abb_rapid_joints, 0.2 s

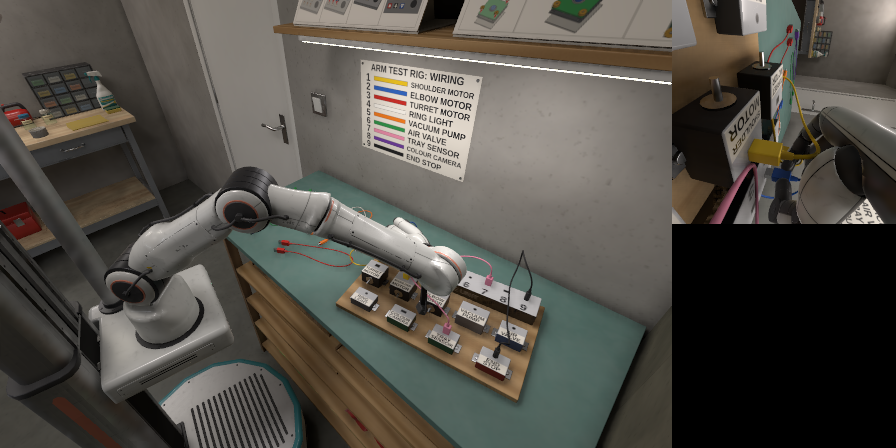R joints 36 51 71 28 110 134, 725 -172 77, 74 41 -53, -44 90 7, 1, tips 24 51 154, 26 81 156, 9 64 89, -14 60 80, -31 60 72. Torso joints 504. Base. Camera 189 -719 731, 38 70 -60, 85 -52 -7
MoveAbsJ [35.8,50.6,71.0,28.0,109.6,133.9], vmax, fine, tool0;
g_MoveTo 0.6;
Set_thumb [23.6,50.7,154.1];
Set_index [25.8,81.4,155.6];
Set_middle [9.2,63.8,88.9];
Set_ring [-14.2,60.0,79.6];
Set_little [-31.4,59.7,72.4];
Set_torso [504.1];
Set_base [0.0,0.0,0.0];

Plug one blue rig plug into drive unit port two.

MoveAbsJ [35.8,50.2,71.1,27.9,109.8,134.1], vmax, fine, tool0;
g_MoveTo 0.5;
Set_thumb [27.6,70.6,144.2];
Set_index [30.0,62.8,145.2];
Set_middle [9.2,63.8,88.8];
Set_ring [-14.5,59.5,80.0];
Set_little [-30.9,59.7,72.4];
Set_base [0.0,-0.1,0.0];
